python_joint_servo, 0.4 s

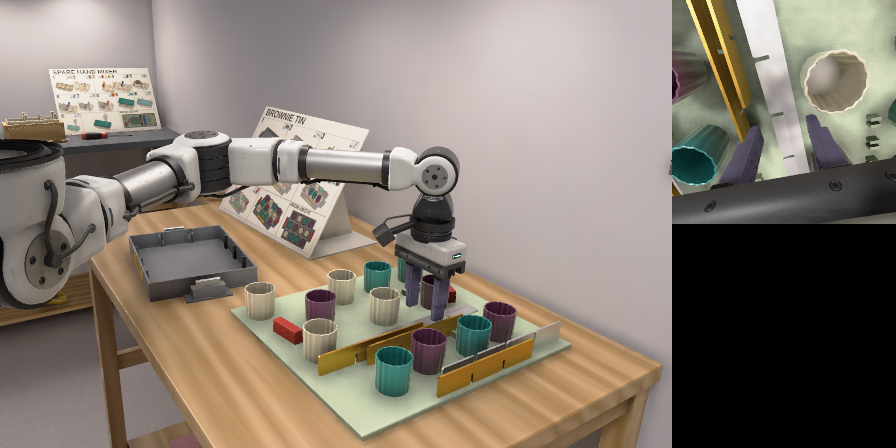R joints -41 94 89 88 87 91 130, 807 -31 45, 0 1 -100, -4 100 1, 48. Torso joints 578. Base. Camera 218 -647 467, 53 79 -32, 84 -55 3
arm.servo_j([-0.709, 1.633, 1.557, 1.530, 1.516, 1.592, 2.277])
arm.gripper.move(0.048)
torso.move(0.578)
base.move(0.000, 0.000, 0.000)

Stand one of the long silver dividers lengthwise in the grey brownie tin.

arm.servo_j([-0.711, 1.609, 1.581, 1.535, 1.539, 1.566, 2.275])
